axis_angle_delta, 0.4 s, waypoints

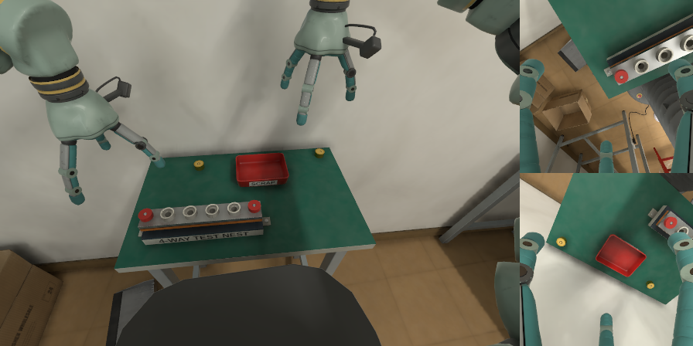R 514 -175 279, 0 0 -100, 0 100 0, 142, tips 0 -82 147, 71 41 147, -71 41 147. L 451 223 198, 0 0 -100, 0 -100 0, 142, tips 0 82 147, 71 -41 147, -71 -41 147. Base. Camera 103 -10 503, 69 -10 -72, -14 -99 0

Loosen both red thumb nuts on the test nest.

right position: 0.7 -0.1 -0.5; rotation: -0.09 0.98 -0.20 0.3
left position: 0.6 -0.1 -0.3; rotation: 0.10 0.99 -0.04 0.3
base: 0.0 0.0 0.0
